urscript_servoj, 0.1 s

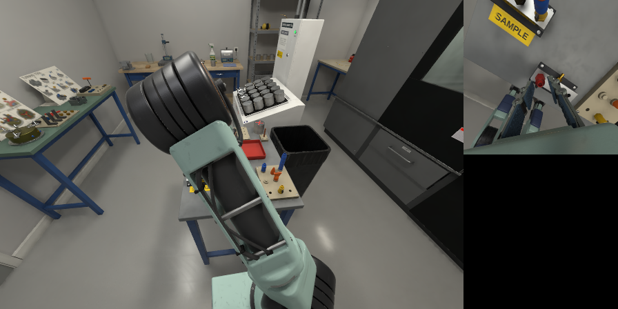R joints -51 34 -49 118 36 45 112, 442 81 70, 0 -1 -100, 74 -67 0, 36. Torso joints 399. Base. Camera 3 124 663, 74 -10 -67, -14 -99 0
servoj([-0.8985, 0.5929, -0.8532, 2.0578, 0.6277, 0.7769, 1.9623])
rq_move(188)
set_torso([0.399])
set_base([0.000, 0.000, 0.0000])

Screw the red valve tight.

servoj([-0.8198, 0.5418, -0.7459, 2.0606, 0.5290, 0.7371, 1.5304])
set_base([0.000, 0.000, 0.0002])
